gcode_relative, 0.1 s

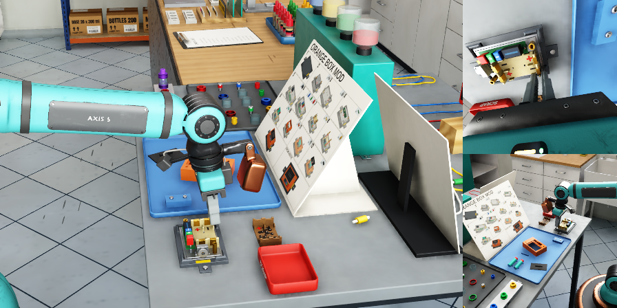R 466 64 38, 10 1 -99, -6 100 0, 9. Camera 354 -1066 756, 11 89 -45, 99 -12 1

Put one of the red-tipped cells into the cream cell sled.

G91 G1 X0.9 Y0.5 Z12.0 A0.0 B0.0 C0.0 S9.6
